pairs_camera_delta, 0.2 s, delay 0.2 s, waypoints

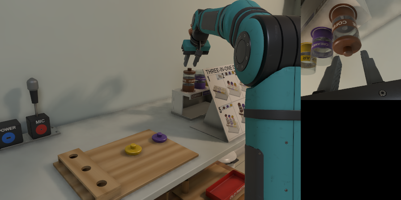R 184 -169 1084, -11 61 79, -98 4 -17, 34. Camera 1249, 2 -95 -31

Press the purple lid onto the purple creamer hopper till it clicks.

position x=-36 y=+16 z=-99 rotation rx=+0.1 ry=-0.6 rz=-0.1 grip=+7
